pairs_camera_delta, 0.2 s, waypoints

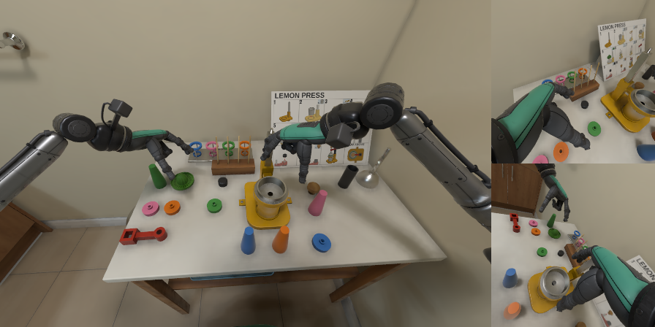R 92 6 433, -14 73 67, -74 -53 42, 94, tips 15 -8 124, 24 101 126, 6 101 125, -10 40 66, -21 39 60. L -183 -6 494, 56 69 47, -15 63 -76, 96, tips 15 10 124, 24 -102 126, 6 -104 126, -10 -40 66, -21 -39 60. Base. Camera 523, 1 -73 -68

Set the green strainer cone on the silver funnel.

R: position x=+22 y=-20 z=-20 rotation rx=-3.5 ry=+0.3 rz=+9.2 grip=+1 thumb thumb_x=+0 thumb_y=-1 thumb_z=+0 index index_x=+0 index_y=-1 index_z=+0 middle middle_x=+0 middle_y=+0 middle_z=+0 ring ring_x=+0 ring_y=+0 ring_z=+0 little little_x=+0 little_y=+0 little_z=+0 | L: position x=-19 y=-3 z=+35 rotation rx=+1.7 ry=-8.7 rz=+5.0 thumb thumb_x=+0 thumb_y=+0 thumb_z=+0 index index_x=+0 index_y=-1 index_z=+0 middle middle_x=+0 middle_y=+0 middle_z=+0 ring ring_x=+0 ring_y=+0 ring_z=+0 little little_x=+0 little_y=+0 little_z=+0 | base forward=+0 left=+0 turn_left=+0.0
